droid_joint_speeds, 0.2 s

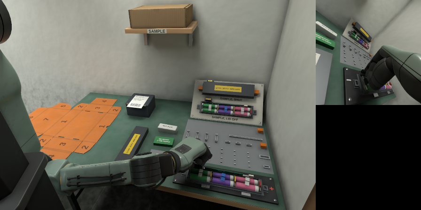R joints 104 -10 115 51 -61 -63, 143 -463 41, 21 -44 -87, 58 -66 47, 0, tips 27 53 97, 23 60 150, 8 53 90, -14 48 80. Torso joints 629. Base. Camera -344 -315 578, 86 -4 -51, -9 -99 -6

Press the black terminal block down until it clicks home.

[0.00, -0.01, -0.04, 0.02, 0.03, -0.04, 1.00, 0.000, 0.000, 0.000, 0.000, 0.000, 0.000, 0.000, 0.000, 0.000, 0.000, 0.000, 0.000, -0.002, 0.000, 0.000, 0.00]
